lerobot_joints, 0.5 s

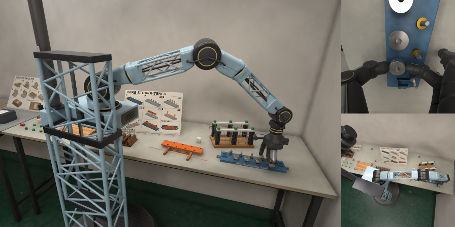R joints 73 66 8 65 -10 49 -71, 363 -794 30, 0 0 -100, 99 13 0, 30, tips 0 -29 158, 30 94 176, 0 24 160, -30 95 176. Torso joints 575. Base. Camera -694 -687 653, 85 38 -36, 41 -91 2
{"j1.pos": 73.3, "j2.pos": 66.2, "j3.pos": 8.0, "j4.pos": 65.4, "j5.pos": -9.6, "j6.pos": 48.7, "j7.pos": -71.2, "grip.pos": 19, "thumb_x.pos": 0.0, "thumb_y.pos": -29.2, "thumb_z.pos": 157.6, "index_x.pos": 30.3, "index_y.pos": 94.3, "index_z.pos": 176.4, "middle_x.pos": 0.0, "middle_y.pos": 23.8, "middle_z.pos": 160.1, "ring_x.pos": -30.3, "ring_y.pos": 94.7, "ring_z.pos": 176.1, "t1.pos": 575.0, "forward.pos": 0.0, "left.pos": 0.0, "turn_left.pos": 0.0}

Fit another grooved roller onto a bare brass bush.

{"j1.pos": 73.4, "j2.pos": 63.7, "j3.pos": 8.1, "j4.pos": 66.6, "j5.pos": -9.4, "j6.pos": 50.0, "j7.pos": -71.2, "grip.pos": 29, "thumb_x.pos": 0.0, "thumb_y.pos": -37.9, "thumb_z.pos": 157.6, "index_x.pos": 30.3, "index_y.pos": 104.3, "index_z.pos": 171.4, "middle_x.pos": 0.0, "middle_y.pos": 32.9, "middle_z.pos": 159.0, "ring_x.pos": -30.3, "ring_y.pos": 104.7, "ring_z.pos": 171.1, "t1.pos": 575.1, "forward.pos": 0.0, "left.pos": 0.0, "turn_left.pos": 0.0}
